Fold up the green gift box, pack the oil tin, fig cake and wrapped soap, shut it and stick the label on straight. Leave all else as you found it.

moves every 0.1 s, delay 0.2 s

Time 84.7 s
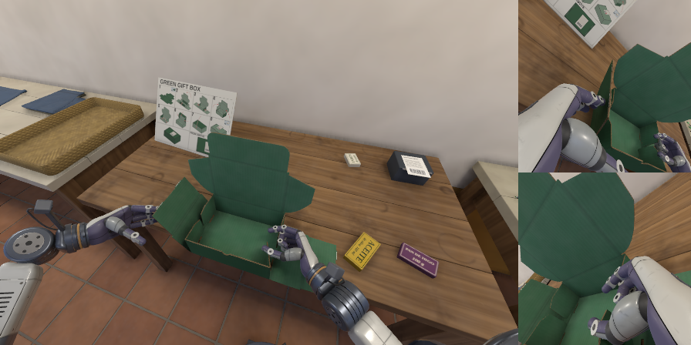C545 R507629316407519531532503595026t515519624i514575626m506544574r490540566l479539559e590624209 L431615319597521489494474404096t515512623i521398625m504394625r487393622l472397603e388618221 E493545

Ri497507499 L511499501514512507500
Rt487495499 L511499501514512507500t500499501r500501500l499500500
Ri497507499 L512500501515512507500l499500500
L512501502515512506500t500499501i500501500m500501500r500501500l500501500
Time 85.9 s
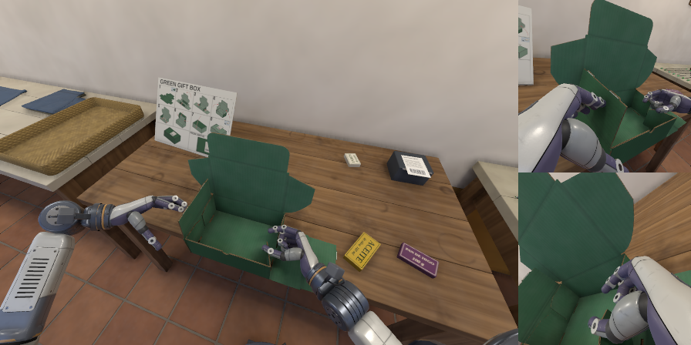C545 R507629316407519531532503595023t515520624i515573625m506544575r490540566l479539559e590624209 L443616319576558471449525418094t515508624i521400626m504397625r487398622l472401605e392621237 E493545

L510505505517508505500t500485502i500506502m500504501
L510506505518509505500t500493501i500504501m500503500r500502500l500501501
Rt487492499 L509507506518509505500t500492500i500505501m500503500
L509508506517509506500t500500499i500502501m500501500r500502500l500502501
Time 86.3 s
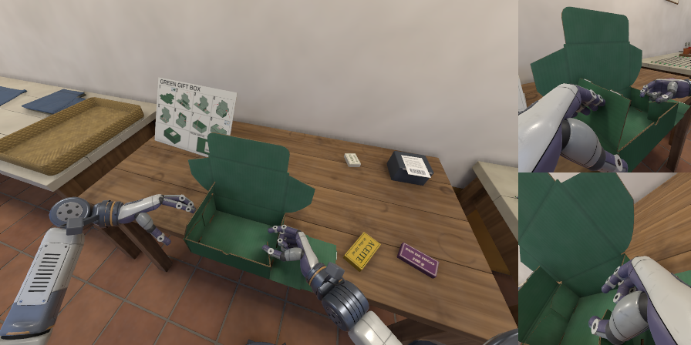C545 R507629316407519531532503595023t515521624i515574626m506544575r490540566l479539559e590624209 L447618321568571480438542434080t515495627i520401626m504400626r488400622l472400605e395623240 E493545

Rt487491499 L509508506517508506500t500496499i500505501m500502500r500502500
L509508506517508505500t500501499i500503500r500503500l500501500
L509507507517508505500t500495500i500506501m500503500
L509507506515507505500t500512499i500501499m500502500
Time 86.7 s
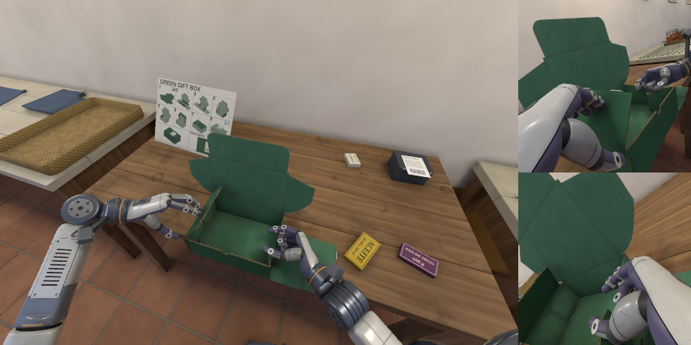C545 R507629316407519531532503595024t515520624i515574626m506544575r490540566l479539559e590624209 L450621323561579491428551453073t515491626i521403627m504402626r488402622l472403606e398624243 E493545

L506505505509505503500i500500499
Lt500511499i500498498
L500501502500500501500
Rt487491499 Li500498499
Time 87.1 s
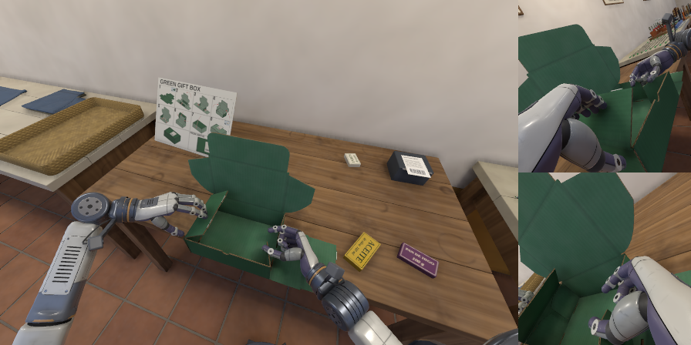C545 R507629316407519531532503595024t515520624i515574626m506544575r490540566l479539559e590624209 L452623324557582500422554469078t515498625i521405626m504404626r488404622l473407608e399624244 E493545

L501501502
Rm499500500 L501501502500500500500t500499500i501500500r500501500l499497499
Ri497508499 L502502505505502501500t500497501i500503501
L502503509511505503500t500492501i500507501m500502500r500502500l499498499
